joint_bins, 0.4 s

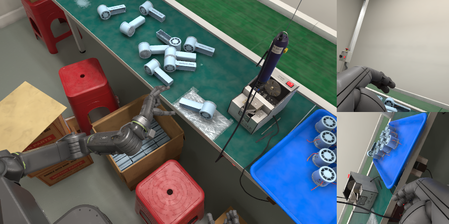R joints -46 76 49 127 -104 21 -55, 496 -318 118, 56 82 9, 74 -45 -49, 75, tips 13 -5 104, 17 83 105, 3 83 105, -11 84 102, -24 84 88. L joints 49 7 -43 105 -37 -81 103, 640 52 141, 91 -24 -33, -38 -78 -50, 75, tips 12 5 105, 20 -83 105, 5 -83 105, -8 -34 55, -18 -33 50. Torso joints 444. Camera 299 -307 870, 36 38 -85, 73 -68 0

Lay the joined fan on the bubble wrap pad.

done
